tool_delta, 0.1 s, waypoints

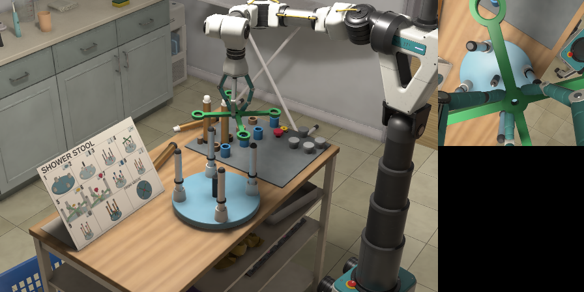R 56 1030 1830, 0 100 0, 80 0 -59, 29, tips 0 -15 195, 22 10 198, -22 10 198. Base. Camera 1383, 0 54 84, 100 0 0

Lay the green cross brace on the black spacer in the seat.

R453477478500500499512t500528488i448476472m553476471 B500500500
